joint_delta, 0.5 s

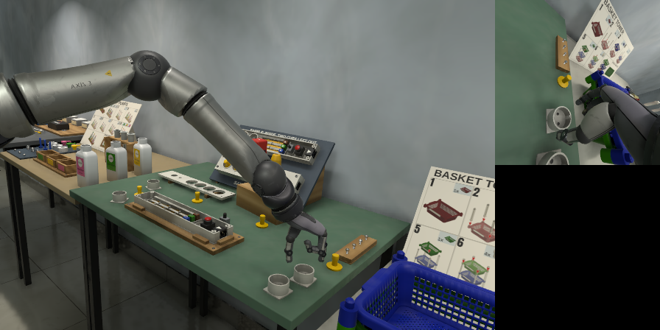R joints 111 15 -38 73 -99 17 126, 545 -493 56, 0 1 -100, 76 -65 0, 38, tips 12 5 105, 12 73 106, 6 37 62, -8 34 55. Torso joints 763. Base. Camera -62 -843 433, 73 63 -26, 67 -74 5

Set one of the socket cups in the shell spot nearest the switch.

R485512519489517483477499t500502500i500499500m500499499r500500499 B500500500
